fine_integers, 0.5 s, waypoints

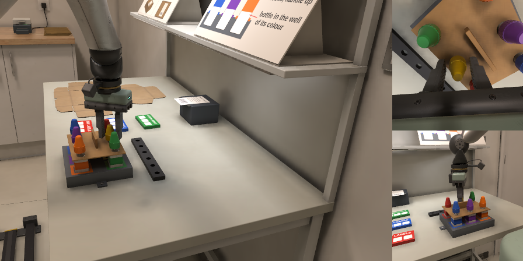R 419 156 91, 0 0 -100, -85 53 0, 37. Base. Camera 292 -695 465, 37 84 -39, 92 -38 5
41864,15636,9097,15227,-27460,6,3651,0,0,0

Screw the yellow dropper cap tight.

41843,15723,9134,15198,-27475,7,2151,2,-2,0
